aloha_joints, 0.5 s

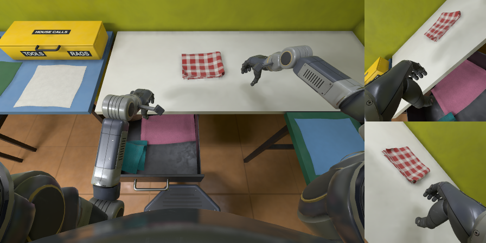R joints 53 72 -95 66 80 -40 -7, 627 -303 874, 3 1 -100, 94 33 3, 60, tips 15 9 125, 21 84 125, 4 84 125, -13 85 122, -28 87 110. L joints 11 3 -21 111 1 -74 1, 464 137 864, 6 -1 -100, -99 15 -6, 60, tips 15 -9 124, 21 -84 125, 4 -84 125, -12 -85 122, -27 -87 109. Torso joints 603. Base. Head 0 62. Camera 98 -1 1445, 47 0 -88, 0 -100 0
[0.200, 0.060, -0.361, 1.938, 0.010, -1.284, 0.020, 0.62, 0.015, -0.009, 0.124, 0.021, -0.084, 0.125, 0.004, -0.084, 0.125, -0.012, -0.085, 0.122, -0.027, -0.087, 0.109, 0.924, 1.265, -1.658, 1.146, 1.401, -0.697, -0.121, 0.62, 0.015, 0.009, 0.125, 0.021, 0.084, 0.125, 0.004, 0.084, 0.125, -0.013, 0.085, 0.122, -0.028, 0.087, 0.110, 0.603, 0.000, 0.000, 0.000, -0.001, 1.083]

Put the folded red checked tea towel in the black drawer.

[0.074, 0.380, -0.466, 1.616, 0.028, -1.259, 0.216, 0.63, 0.015, -0.009, 0.124, 0.021, -0.084, 0.125, 0.004, -0.085, 0.125, -0.012, -0.085, 0.122, -0.027, -0.087, 0.109, 0.794, 1.259, -1.659, 1.097, 1.316, -0.687, 0.018, 0.63, 0.015, 0.009, 0.125, 0.021, 0.084, 0.125, 0.004, 0.084, 0.125, -0.013, 0.085, 0.122, -0.027, 0.087, 0.110, 0.602, 0.000, 0.000, 0.000, -0.001, 1.081]
